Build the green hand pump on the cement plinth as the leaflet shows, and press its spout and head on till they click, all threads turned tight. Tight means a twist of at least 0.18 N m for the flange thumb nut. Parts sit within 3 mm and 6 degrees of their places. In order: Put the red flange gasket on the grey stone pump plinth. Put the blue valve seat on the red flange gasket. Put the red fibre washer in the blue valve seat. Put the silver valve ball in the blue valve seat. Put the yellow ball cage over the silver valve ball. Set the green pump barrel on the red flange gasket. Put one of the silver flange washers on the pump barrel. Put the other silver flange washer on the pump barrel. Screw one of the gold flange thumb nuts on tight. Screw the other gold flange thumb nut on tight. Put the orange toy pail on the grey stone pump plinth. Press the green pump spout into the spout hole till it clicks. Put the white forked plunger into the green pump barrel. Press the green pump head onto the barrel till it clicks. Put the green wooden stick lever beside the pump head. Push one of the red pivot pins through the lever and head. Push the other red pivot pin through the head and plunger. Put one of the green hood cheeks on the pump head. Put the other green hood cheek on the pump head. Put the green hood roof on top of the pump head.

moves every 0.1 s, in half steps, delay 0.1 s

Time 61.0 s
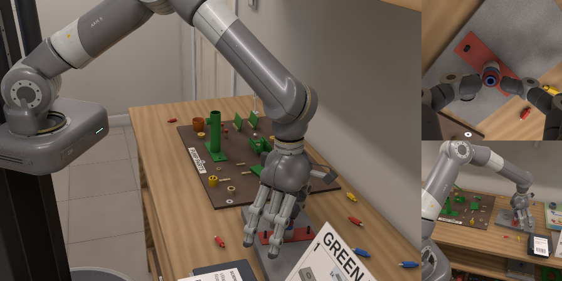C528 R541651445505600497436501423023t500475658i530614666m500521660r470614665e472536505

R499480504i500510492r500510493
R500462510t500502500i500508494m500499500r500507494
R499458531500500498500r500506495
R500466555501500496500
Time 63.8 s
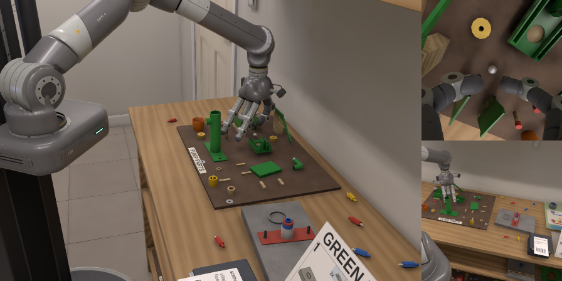C528 R537657579500600499428500430020t500477658i530623659m500521660r470625657e448547568

hold
R500500500
R500502500
R500514498502500500500
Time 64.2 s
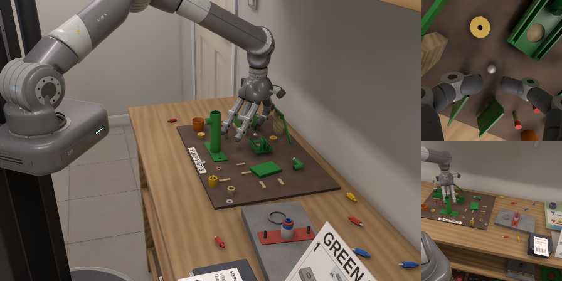C528 R538657579500600500428500430020t500477658i530623659m500521660r470625657e449547567

R499524496
R499530496
R500530500
R500526500
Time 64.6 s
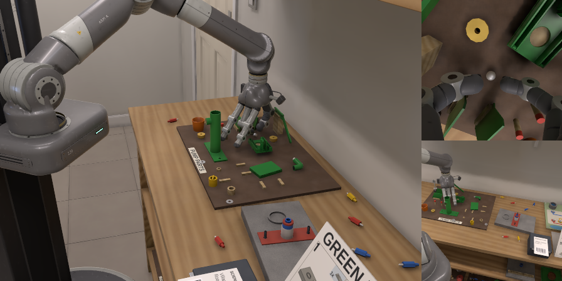C528 R537663579500600500428500430020t500477658i530623659m500521660r470625657e450549568

R500516500t500504500i500502498m500496500
R500508500t500505500m500495500
Rm500495500
Rt500504500m500495500
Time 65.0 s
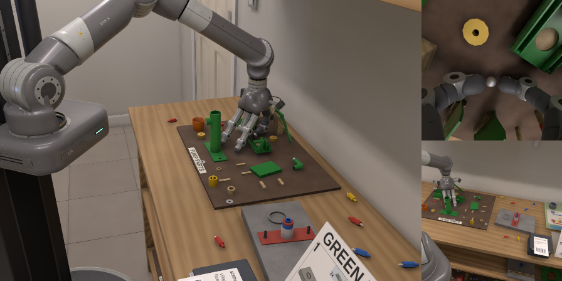C528 R538666579500600500428500430012t500481658i530622659m500517660r470625657e451551568

Rt500504500m500495500
Rt500499499m500499499
Rt500500498i500501499m500497497r500497503
Rt500501498i500497503m500496497r500493506
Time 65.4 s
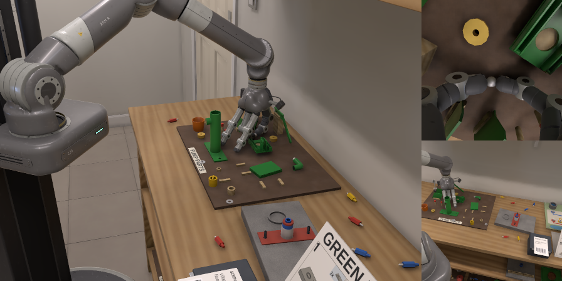C528 R538666579500600501428500430010t500481658i530622660m500515660r470625657e451551568

R500498498t500503498i500494505m500495498r500493506
R500492498i500493506r500492506
R500486500i500493506r500492506
R500482500i500494504r500492506
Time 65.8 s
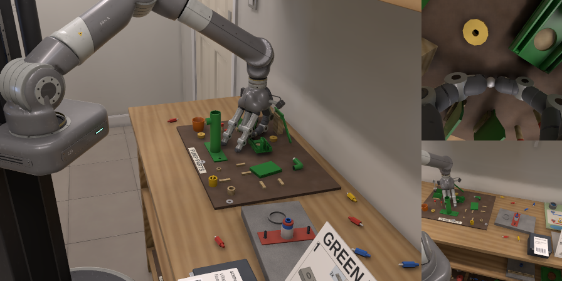C528 R538664579500600500428500430009t500482657i530615665m500514660r470616664e450550568

R500480500r500492505
R500488500i500497502r500492505
Ri500494504r500494504
R500500500r500493504
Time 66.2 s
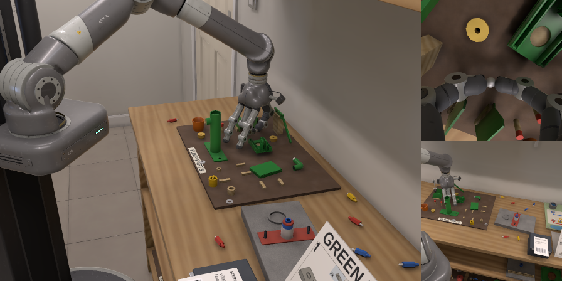C528 R538662579500600500428500430009t500482657i530610669m500514660r470607670e450548568

hold
R499496496r500497501
R501482487502498500500r500497501
R502464473504498501500
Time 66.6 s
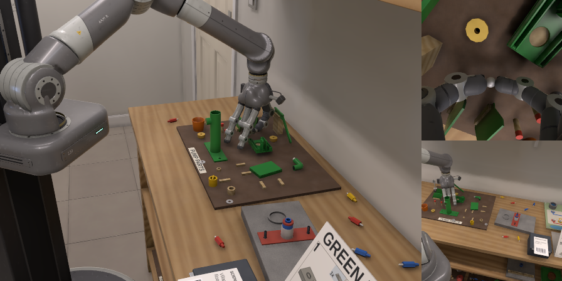C528 R538660578500600501429501430009t500482657i530606671m500514660r470601673e450547567

R503456446509500502500
R503458421511500504500e511458455
R506466396515500503500
R505476380517500504500
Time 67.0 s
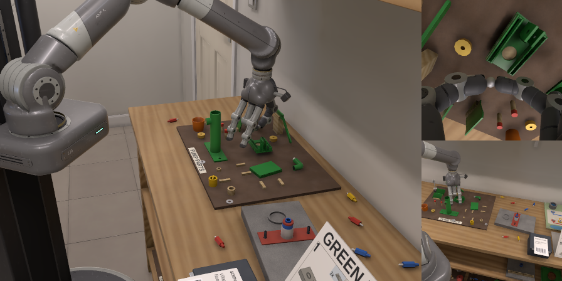C528 R539652562499600509429505430009t500482657i530606671m500514660r470600674e452538557

R502484371515498505500
R502488369515496505500
R501490371515496505500
R502490369513496503500
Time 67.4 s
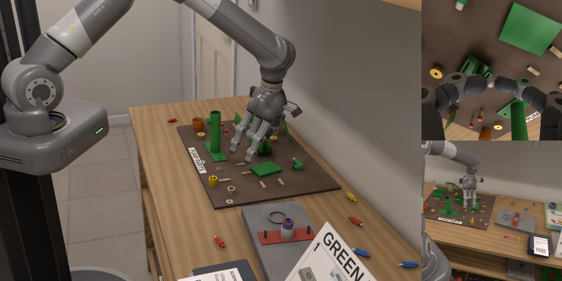C528 R540649534495598521430512429009t500482657i530606671m500514660r470600674e460532538

R502490369509494502500
R503492371504494501500
R503492371500494498500
R501492371495494497500
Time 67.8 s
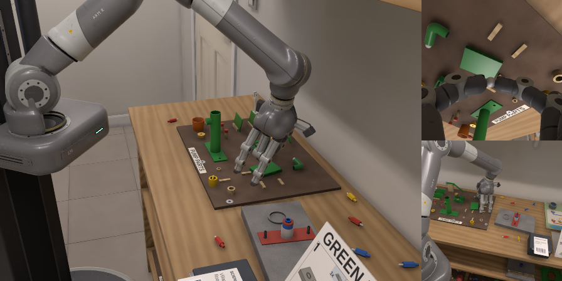C528 R540647505494597525434515427009t500482657i530606671m500514660r470600674e466531522

R501490373491496498500e517508455
R501492373489496496500e516510460
R503492374487494495500
R501490373483494496500
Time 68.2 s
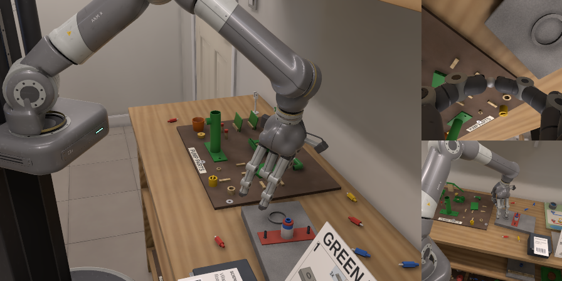C528 R541645477496598517437511423009t500482657i530606671m500514660r470600674e469533512

R501492381481496496500
R499496394483496496500
R500500408485496495500
R500506424487496497500
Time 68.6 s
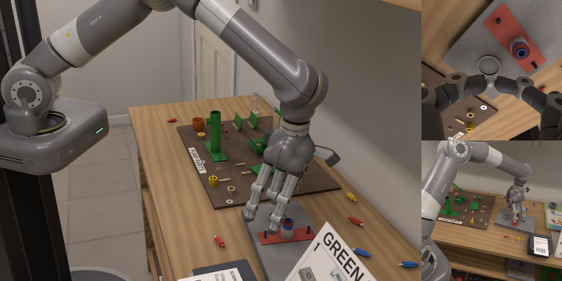C528 R541644452498600505440503420009t500482657i530606671m500514660r470600674e471535505

R501518449489498498500
R501524469491500498500
R501514485
R499504496
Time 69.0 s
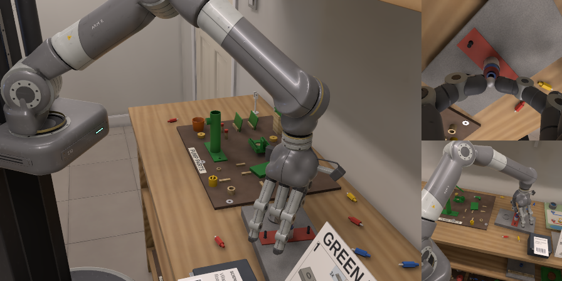C528 R542648444500600500441499419009t500482657i530606671m500514660r470600674e473538503

hold
hold
R500502502
R499504504
R498506502
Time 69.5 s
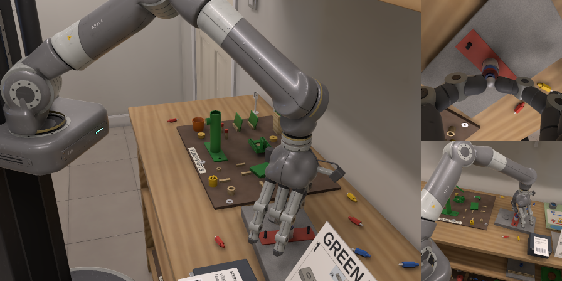C528 R542648444500600499441499419009t500482657i530606671m500514660r470600674e473538503

R500506500
R500504500
hold
hold
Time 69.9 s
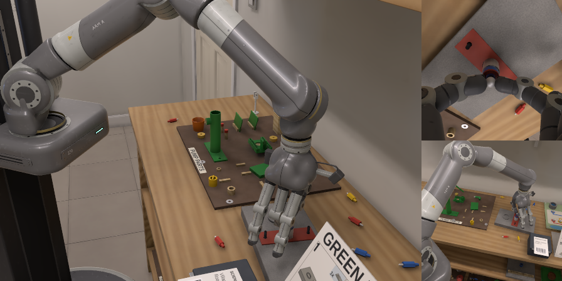C528 R542649445500600499441499419009t500482657i530606671m500514660r470600674e473538503

hold
Rt500502500m500497499
Rt500501500m500499500
Rt500499500m500501500
Rt500498500m500502500
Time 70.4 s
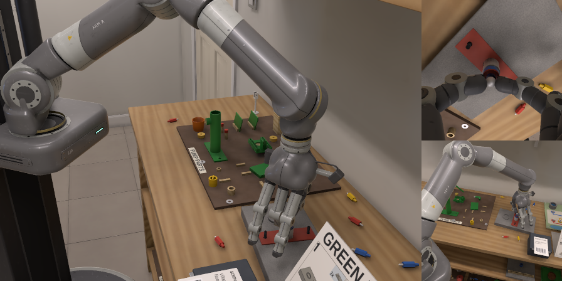C528 R542649445500600499441499419010t500481658i530606671m500515660r470600674e473538503

Rt500496499m500503499
hold
Rt500498500i500508494m500503500r500511494
Ri500512491r500518489
